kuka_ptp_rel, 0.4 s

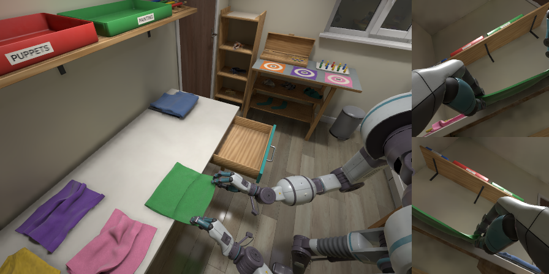R joints 12 22 -31 110 -106 -34 117, 613 -76 821, 92 11 -38, 38 -1 92, 0, tips 20 45 154, 31 66 155, 6 65 155. L joints 10 28 -27 111 -106 -33 124, 611 145 818, 92 -11 -38, -39 0 -92, 3, tips 21 -48 153, 30 -65 156, 6 -79 151. Torso joints 480. Base. Camera 462 468 1649, 27 -68 -68, -91 -40 4

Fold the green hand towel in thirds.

R: PTP_REL {A1 -2.44, A2 -5.38, A3 6.58, A4 7.57, A5 32.30, A6 8.58, A7 -33.93}
L: PTP_REL {A1 -1.67, A2 -3.19, A3 6.00, A4 7.53, A5 33.48, A6 8.13, A7 -32.74}
L: GRIP(0.2)
